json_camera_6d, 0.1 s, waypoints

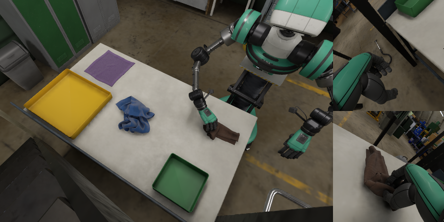R 265 90 1133, 15 68 72, 58 53 -62, 5, tips 16 40 122, 21 59 124, 4 61 124, -13 58 122, -28 60 109. L 579 182 936, -1 49 87, 62 -68 38, 41, tips 15 -19 124, 21 -75 125, 4 -74 125, -13 -75 122, -28 -77 109. Base. Camera 1044, 1 -50 -86
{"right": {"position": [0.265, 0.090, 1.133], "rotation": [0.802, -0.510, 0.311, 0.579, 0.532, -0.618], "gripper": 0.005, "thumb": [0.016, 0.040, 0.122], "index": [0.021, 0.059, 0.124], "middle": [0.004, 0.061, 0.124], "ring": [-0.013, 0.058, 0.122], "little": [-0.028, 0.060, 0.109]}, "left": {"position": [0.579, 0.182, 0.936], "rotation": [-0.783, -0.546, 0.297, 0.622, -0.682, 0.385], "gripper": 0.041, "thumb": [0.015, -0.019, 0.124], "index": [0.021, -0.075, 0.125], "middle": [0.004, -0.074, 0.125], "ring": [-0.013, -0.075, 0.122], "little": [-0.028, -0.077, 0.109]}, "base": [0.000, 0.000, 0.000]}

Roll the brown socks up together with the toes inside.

{"right": {"position": [0.265, 0.090, 1.133], "rotation": [0.804, -0.508, 0.309, 0.576, 0.537, -0.616], "gripper": 0.000, "thumb": [0.017, 0.047, 0.120], "index": [0.021, 0.056, 0.123], "middle": [0.004, 0.061, 0.124], "ring": [-0.013, 0.057, 0.122], "little": [-0.027, 0.060, 0.109]}, "left": {"position": [0.578, 0.183, 0.936], "rotation": [-0.790, -0.537, 0.296, 0.613, -0.685, 0.394], "gripper": 0.040, "thumb": [0.015, -0.019, 0.124], "index": [0.021, -0.074, 0.125], "middle": [0.004, -0.075, 0.125], "ring": [-0.013, -0.075, 0.122], "little": [-0.028, -0.077, 0.109]}, "base": [0.000, 0.000, 0.000]}
